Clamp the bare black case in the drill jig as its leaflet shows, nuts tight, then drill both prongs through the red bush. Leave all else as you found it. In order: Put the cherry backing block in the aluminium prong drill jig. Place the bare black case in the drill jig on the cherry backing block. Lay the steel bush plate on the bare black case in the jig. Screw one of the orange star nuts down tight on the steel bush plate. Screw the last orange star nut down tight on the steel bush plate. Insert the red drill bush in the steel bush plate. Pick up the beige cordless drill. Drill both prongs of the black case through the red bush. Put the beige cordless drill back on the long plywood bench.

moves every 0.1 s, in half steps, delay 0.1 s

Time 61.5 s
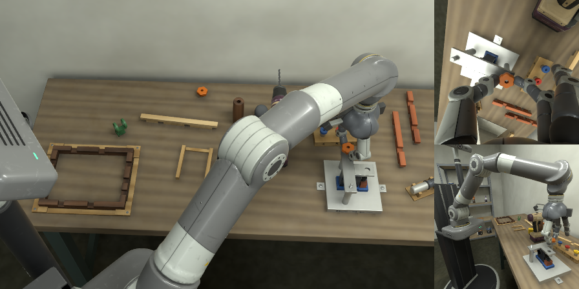C555 R583795450500600500468500595027t500474675i530597676m500524677r470601674e514702384

Ri500499500r500496502
Rr500497501
R500496500500520500500
R500496500500558500500i500498500
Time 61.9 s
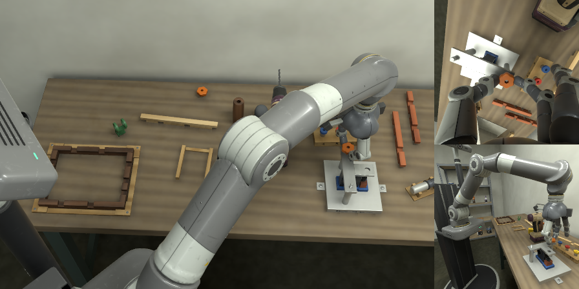C555 R583795450500600500470500595027t500474675i530596676m500524677r470595676e514702384

R500496500500580500500e482502519
R498496499500584500500
R498498499500580500500
R500498500500572500500
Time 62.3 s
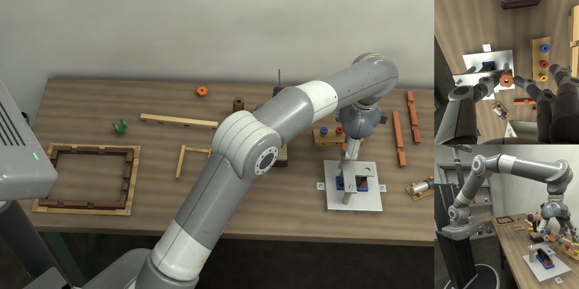C555 R583794451500600500520500598026t500474675i530594676m500523677r470595676e511702387

R500498500500550500500
R497498500500524500500
hold
hold
